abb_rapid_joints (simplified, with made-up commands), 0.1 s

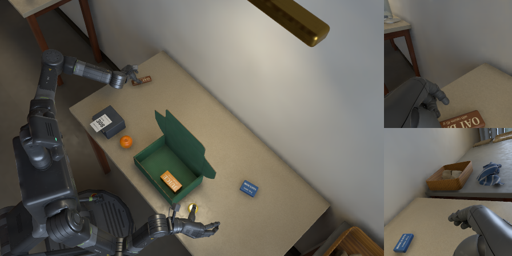R joints 27 15 14 124 10 -87 71, 540 -339 170, 71 42 -57, 50 -86 0, 96, tips 15 -12 123, 21 106 124, 4 106 125, -13 107 122, -28 104 102. L joints 89 76 -102 104 32 -73 147, 516 521 49, 57 0 -82, 0 -100 0, 37, tips 15 -11 124, 15 -82 125, 6 -44 74, -10 -40 66, -22 -39 60. Torso joints 247. Base. Camera 270 -662 1568, 23 45 -86, 93 -37 6
T_ROB_R: MoveAbsJ [27.0,15.3,14.2,124.5,9.9,-86.7,71.0], v10, fine, tool0;
T_ROB_R: g_MoveTo 96.0;
T_ROB_R: Set_thumb [15.0,-12.1,123.1];
T_ROB_R: Set_index [21.1,105.7,124.2];
T_ROB_R: Set_middle [4.0,106.3,125.3];
T_ROB_R: Set_ring [-12.5,106.7,121.6];
T_ROB_R: Set_little [-28.1,104.4,102.2];
T_ROB_L: MoveAbsJ [89.1,76.5,-102.4,104.2,32.4,-72.8,147.0], v10, fine, tool0;
T_ROB_L: g_MoveTo 36.7;
T_ROB_L: Set_thumb [14.9,-11.0,124.5];
T_ROB_L: Set_index [15.1,-81.8,125.5];
T_ROB_L: Set_middle [6.3,-43.7,74.1];
T_ROB_L: Set_ring [-10.1,-39.9,66.1];
T_ROB_L: Set_little [-21.6,-39.1,59.6];
Set_torso [247.2];
Set_base [0.0,0.0,0.0];

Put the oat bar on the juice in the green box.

T_ROB_R: Set_thumb [14.9,-12.0,123.1];
T_ROB_L: MoveAbsJ [86.5,74.2,-103.0,101.2,30.8,-70.7,149.3], v150, fine, tool0;
T_ROB_L: g_MoveTo 31.8;
T_ROB_L: Set_thumb [14.9,-13.2,124.5];
T_ROB_L: Set_index [15.1,-76.8,125.5];
T_ROB_L: Set_middle [6.3,-44.0,73.8];
T_ROB_L: Set_ring [-10.2,-40.1,65.4];
T_ROB_L: Set_little [-21.3,-39.1,59.7];
